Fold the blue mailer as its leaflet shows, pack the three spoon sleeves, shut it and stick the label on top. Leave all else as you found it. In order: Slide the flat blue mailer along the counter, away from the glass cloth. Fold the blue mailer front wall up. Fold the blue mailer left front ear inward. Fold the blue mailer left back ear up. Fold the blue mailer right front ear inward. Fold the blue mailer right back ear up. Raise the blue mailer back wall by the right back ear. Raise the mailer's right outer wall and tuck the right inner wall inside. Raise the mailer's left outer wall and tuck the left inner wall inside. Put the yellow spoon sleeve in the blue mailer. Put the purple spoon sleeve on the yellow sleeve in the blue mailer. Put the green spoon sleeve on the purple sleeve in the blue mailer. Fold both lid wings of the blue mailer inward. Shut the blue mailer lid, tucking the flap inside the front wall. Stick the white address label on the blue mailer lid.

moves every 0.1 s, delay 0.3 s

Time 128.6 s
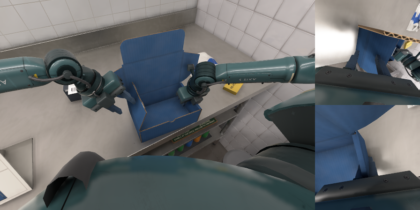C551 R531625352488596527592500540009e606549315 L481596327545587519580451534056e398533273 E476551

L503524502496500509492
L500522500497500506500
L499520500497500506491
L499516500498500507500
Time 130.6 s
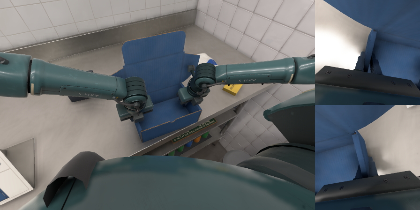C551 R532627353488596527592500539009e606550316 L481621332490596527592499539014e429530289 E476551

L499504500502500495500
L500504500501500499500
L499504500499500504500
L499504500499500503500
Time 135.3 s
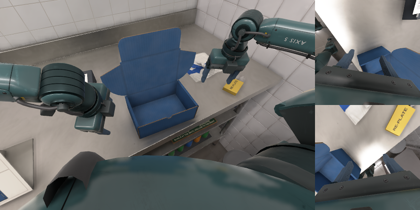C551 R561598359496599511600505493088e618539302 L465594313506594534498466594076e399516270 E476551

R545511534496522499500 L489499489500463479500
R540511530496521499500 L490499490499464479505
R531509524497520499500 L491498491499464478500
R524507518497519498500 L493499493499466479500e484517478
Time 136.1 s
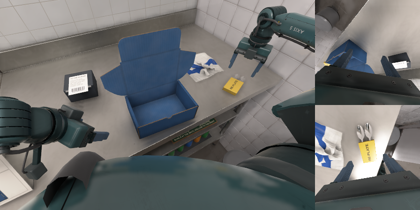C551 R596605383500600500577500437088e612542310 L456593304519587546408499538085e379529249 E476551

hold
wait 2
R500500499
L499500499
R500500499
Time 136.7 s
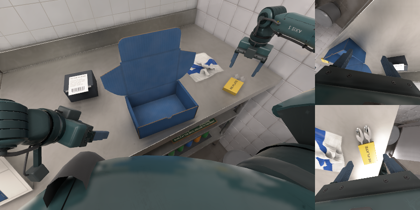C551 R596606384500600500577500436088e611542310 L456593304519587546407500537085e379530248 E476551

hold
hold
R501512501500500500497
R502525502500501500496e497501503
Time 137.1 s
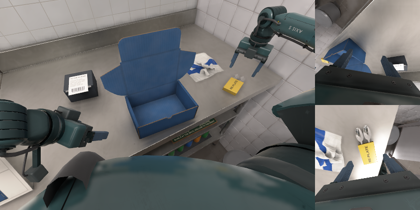C551 R596606384500600500577500436088e612542310 L456593304519587546407500537085e379530248 E476551

R502534502e495506504
R502535503501500500497e494508507
R501532501
R500525501500500500497
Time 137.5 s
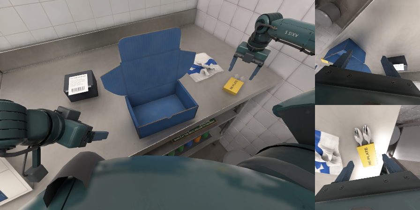C551 R596612384500600500576500435084e611543311 L456593304519587546407500537085e379529248 E476551

R500519500
R500514500500500500497
R501507500
R500503500500500500497
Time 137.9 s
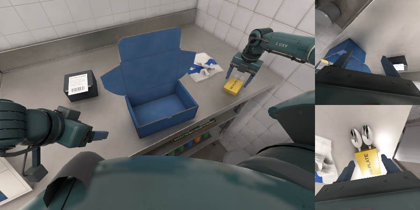C551 R596624384500600500576500436078e609546313 L456593304519587546407500537085e379529248 E476551

hold
R500500500500500500497
hold
R500499500500500500497
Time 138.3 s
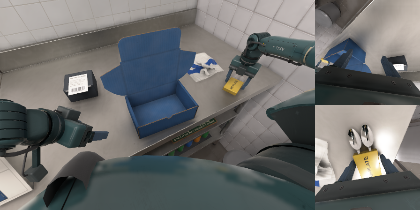C551 R597627384500600500576500436072e608547314 L456593304519587546407500537085e379529248 E476551

hold
R500500500500500500497
hold
R500500500
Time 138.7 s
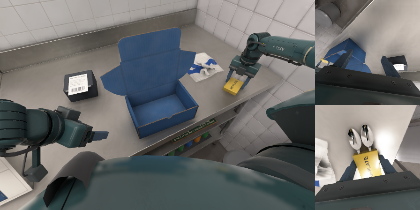C551 R597627384500600500576500436066e608547314 L456593304519587546407500537085e379529248 E476551

R500497500
R500491500
R500481500
R500473500 L500500500
R500469500
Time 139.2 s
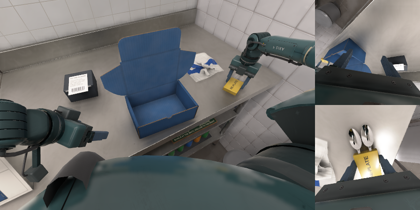C551 R597626384500600500576500436064e608547313 L456593304519587546407500537085e379529248 E476551

R499470500
R500481500
hold
R500500500500500500497
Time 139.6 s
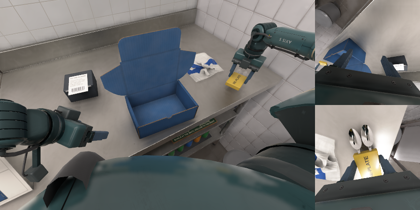C551 R597615384500600500576500436064e610543312 L456593304519587546407500537085e379529248 E476551

R500500500500500500496
R500500500500500500508
hold
hold
R491490492500507500500
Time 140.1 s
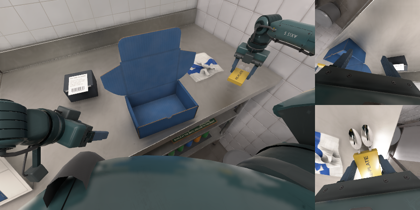C551 R597612384500600500576500435063e611543311 L456593304519587546407500537085e379529248 E476551

R481479483500513500500
R470471473500516500500
R462471465500516500500
R454477459500516500500
R448483456499516500500
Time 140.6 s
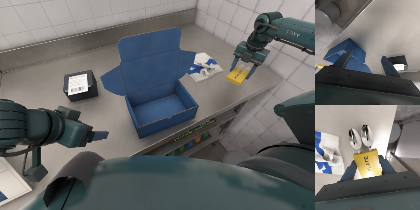C551 R593608381500600500570500429064e613541309 L456593304519587546407500537085e379529248 E476551

R442490459499516500500
R437494464499515500500
R434500471499510500500
R431503476e476504531
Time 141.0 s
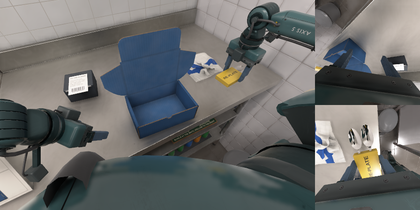C551 R572597363501600501550500413064e617539303 L456593304519587546407500537085e379529248 E476551

R429505480
R429505482
R430507482
R432510483
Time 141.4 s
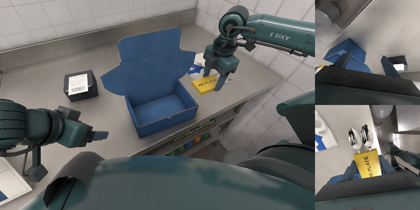C551 R545597351501600500539500408064e607541315 L456593304519587546407500537085e379529248 E476551

R439521484
R448534486
R467543491
R485545495
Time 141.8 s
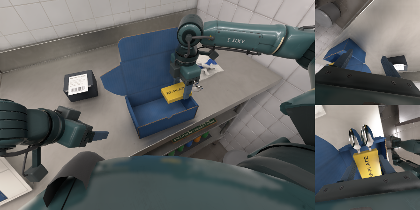C551 R520600345501600500539499408064e593544326 L456593304519587546407500537085e379529248 E476551

R496540498501500501500
R499532500
R499522500
R500514501
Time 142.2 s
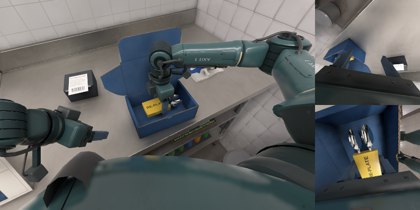C551 R505616340501600499539499408064e579553331 L456593304519587546407500537085e379529248 E476551

R501507500
hold
hold
R501504500500500500516
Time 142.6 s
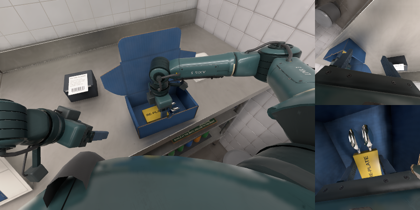C551 R504626340500600500539500408064e578557331 L456593304519587546407500537085e379529248 E476551

hold
hold
hold
R500499500500500500504
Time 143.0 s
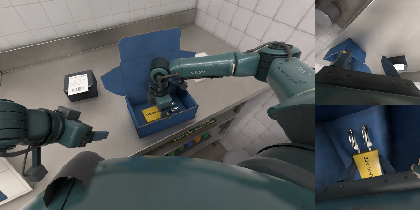C551 R504626340500600500539500408068e578557331 L456593304519587546407500537085e379529248 E476551

R500498500
R500496501
R500485499500500501500
R501471498499500503500
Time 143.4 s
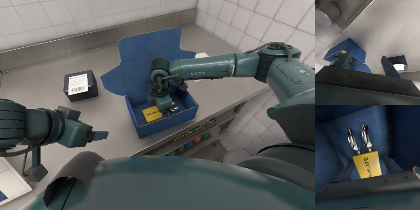C551 R504627340500600500539500408084e578557331 L456593304519587546407500537085e379529248 E476551

R502455498498500505500e513478500
R503445497497500507500
R503438498496500509500
R505435499495500511500
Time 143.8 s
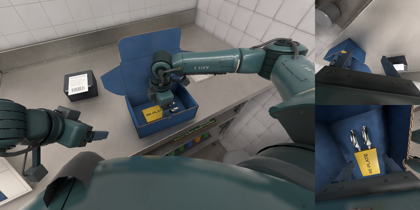C551 R504616339496600498539500408084e581553331 L456593304519587546407500537085e379529248 E476551

R507433500494500514500
R508433500493500515500
R508433501493500516500
R508433501493500516500
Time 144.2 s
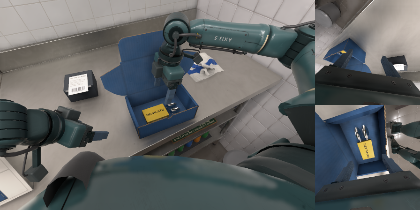C551 R506593339483598493539500408084e588545329 L456593304519587546407500537085e379530248 E476551

R508432501493500516500
R508434504493501516500e510486492
R506439514494508516500e510487492
R505447527496517516500
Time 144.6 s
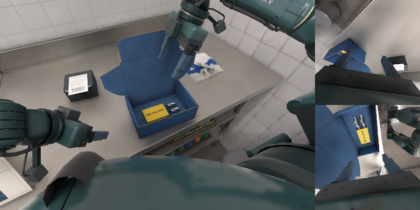C551 R509564340462591484539500408084e597539324 L456593304519587546407500537085e379530248 E476551

R503464537498524513500
R501478544499529510500
R500489547500531508500
R500494546500531507500
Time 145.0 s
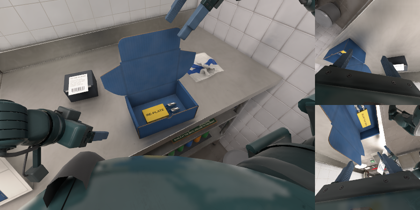C551 R512539350438578489519501402084e602534320 L456593304519587546407500537085e379530248 E476551

R501497542500528505500
R501498537500524504500
R500498522500515503500
R500500508
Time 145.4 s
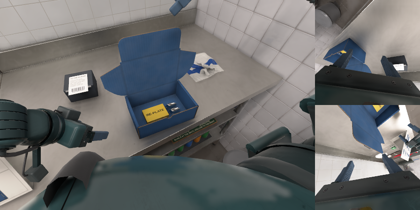C551 R512536366432572514481501402084e603533319 L456593304519587546407500537085e379530248 E476551

hold
hold
hold
B500501501
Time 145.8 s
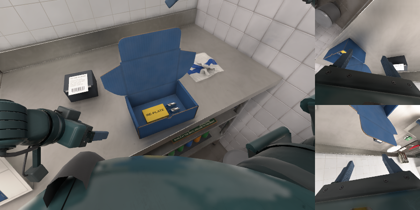C551 R512535374433569526464500407084e602533320 L456593304519587546407500537085e379530248 E476551

R500500500 B500504508
L500500500 B500510523
B500518540
B499525554
B499531565
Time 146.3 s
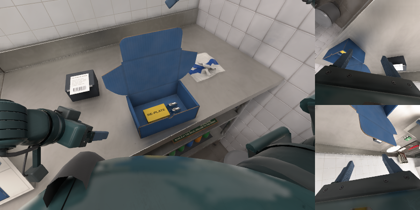C551 R512535374433569526464500407084e601533319 L456593304519587546407500537085e378530248 E476551

B498533571
B498534573
B498532570
B499529564
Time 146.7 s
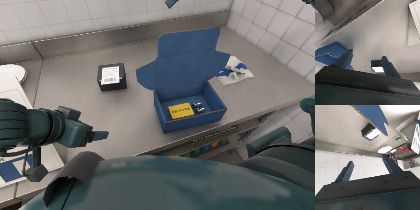C551 R512535374433569526464500407084e606533318 L456593304519587546407500537085e381530252 E476551

B499525554
B500518540
B500511524
B501505512
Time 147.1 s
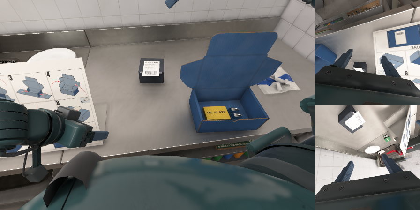C551 R512535374433570526464500407084e603533320 L456593304519587546407500537085e379530248 E476551

B503505513
B507510526
B511518543
B515525558
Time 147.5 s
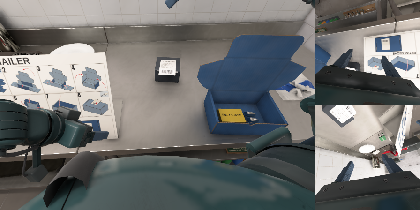C551 R512535374433570526464500407084e602533320 L456593304519587546407500538085e379530248 E476551

B517529567
B518531572
B518531572
B517529570
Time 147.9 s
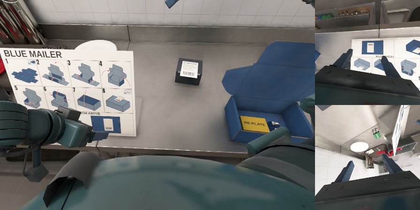C551 R512535374433569526464500407084e602533320 L456593304519587546407500537085e379530248 E476551

B515525562
B512520550
B509515535
B505508519
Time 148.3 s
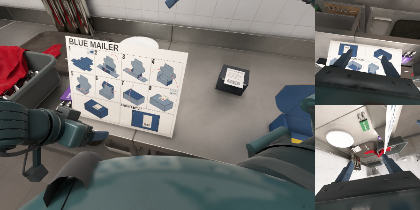C551 R512535374433570526464500407084e603533320 L456593304519587546407501537085e379530248 E476551

hold
hold
hold
hold
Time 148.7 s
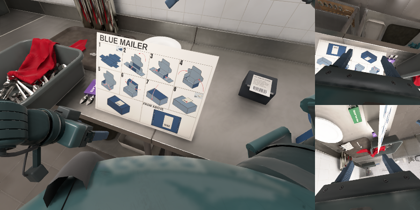C551 R512535374433570526464500407084e603533320 L456593304519587546407501538085e380530248 E476551

R498500500
hold
hold
R503512508 L489503507
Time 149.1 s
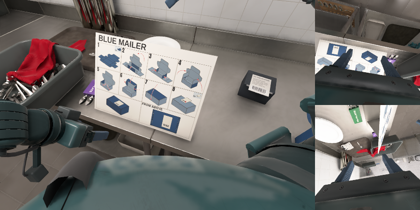C551 R512535374433569526464500407084e602533320 L456593304519587546407500537085e379530248 E476551

R506527517500499500500 L477507516
R509543526 L465511524
R509552529500499500500 L458512529
R505561525500499500500 L452514533e495503487
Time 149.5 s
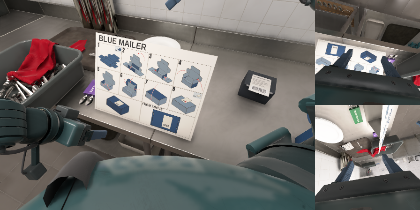C551 R513540377433570526464500407084e603535320 L452594307519587546407500537085e377530246 E476551

R500567517 L450514535500501500497e497502492
R496570510 L449515537e500504500
R494570506 L452516538
R490569504 L462518542500500501500
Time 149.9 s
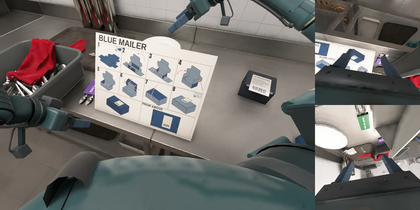C551 R515564387432569524466500406084e603542319 L433599320519587546407501538082e375532240 E476551

R487568503 L475521544
R484557503 L490520542
R482547502 L501518536
R482534501 L506513528
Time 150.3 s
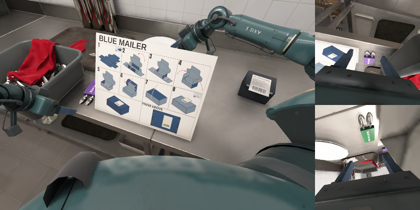C551 R512593389432569524466500406084e600551320 L417607337520587546408501538082e378536247 E476551

R484525500 L506511521
R488517500 L504508515
R492512500 L503505511
R496506501 L502503506
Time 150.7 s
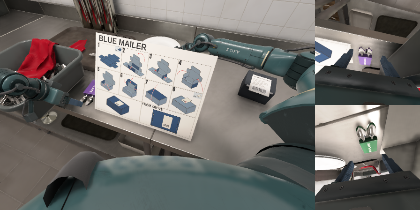C551 R504609389432569524466500406084e594558322 L418613350519587546408501538082e384541257 E476551

L501501502
hold
hold
hold
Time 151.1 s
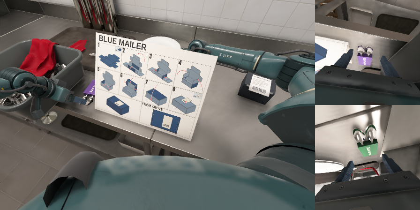C551 R502613389432569525466500406084e592560323 L419615353519587546408501538082e386543260 E476551

hold
hold
R500499500
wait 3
R497506500500500500497e497499502 L503504509500499500500
R493513501500501500496 L507508518
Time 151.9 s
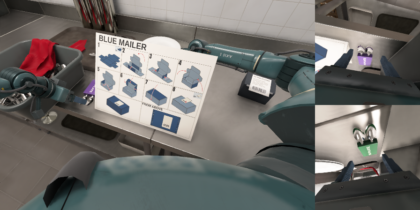C551 R502612389432569525466500406084e592559323 L419615353519587546408500538082e386543260 E476551

R489518501 L511511526500498500500
R489519501500502500500 L511513529501497501500
R490518501 L510513528501497501500
R492516502 L509512524
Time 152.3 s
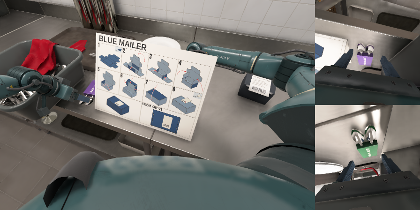C551 R500617389432569525465500406080e589561324 L421618359519587546407501536082e391546265 E476551

R493513502 L507510520500499500500
R495510502 L506509515
R496509501 L504506512
R498507501500500499497 L503505509500500500497
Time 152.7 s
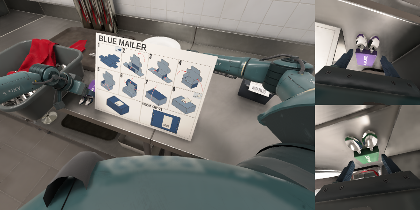C551 R496623390433569526464500407080e586563325 L425622368517587547406500534082e399550272 E476551

R498504501
R499501501500500500500 L500501502
L500500500
hold
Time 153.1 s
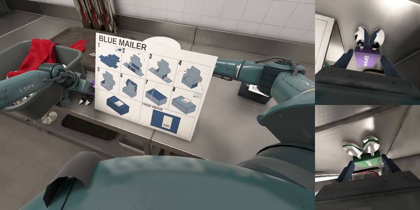C551 R495626390433570526464500407080e583566325 L427625373517587547406500534082e406553277 E476551

R501500500500500500497 L500500500500500500497
hold
R500500500500500500497 L500500500500500500497
hold
